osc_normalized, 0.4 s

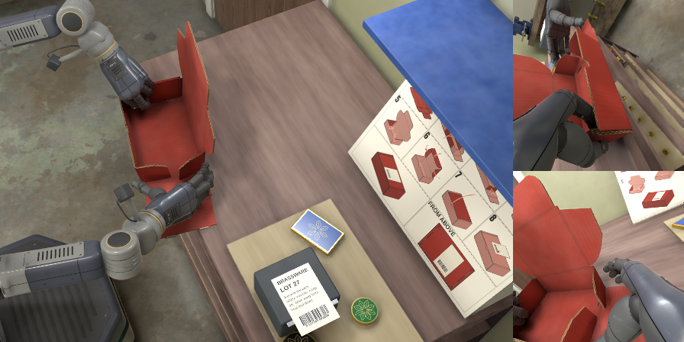R 463 -105 810, 18 88 -44, 98 -20 1, 96, tips 15 -27 114, 21 119 116, 4 119 118, -13 115 117, -28 111 98. L 482 125 789, 39 8 -92, -5 100 7, 3, tips 12 -32 124, 24 -48 124, 9 -51 124, -10 -44 56, -22 -42 51. Base. Camera 320 -788 1878, 24 48 -84, 90 -44 0

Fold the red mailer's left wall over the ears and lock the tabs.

[-0.043, -0.025, 0.037, -0.068, -0.031, -0.057, -1.00, 0.000, 0.072, 0.043, -0.001, -0.042, 0.030, 0.000, -0.045, 0.026, -0.001, -0.014, 0.007, 0.001, -0.014, 0.010, 0.000, 0.000, 0.000, 0.000, 0.000, 0.000, 1.00, 0.010, -0.001, 0.000, 0.004, -0.009, 0.006, 0.000, 0.006, -0.010, 0.000, 0.000, 0.000, 0.000, 0.000, 0.000, 0.000, 0.000, 0.000]
